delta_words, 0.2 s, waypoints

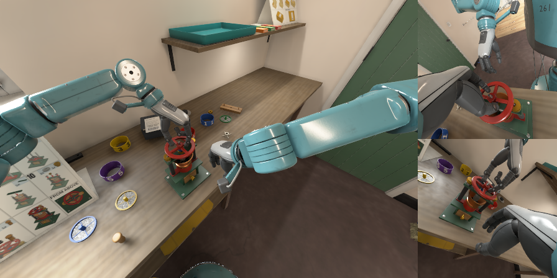R 36 369 237, 0 100 0, -48 0 88, 38, tips 15 21 124, 23 73 126, 6 73 125. L -97 327 310, 0 98 -21, -100 0 3, 18, tips 15 -24 125, 15 -70 126, 6 -44 73. Base. Head 0 45. Camera 523, 0 71 71, 100 0 0

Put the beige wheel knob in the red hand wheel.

R right 1 up 23 tipleft 1t500500500i500500500m500500500 L up 24 open 1t499500500i500501500m500500501 B500500500
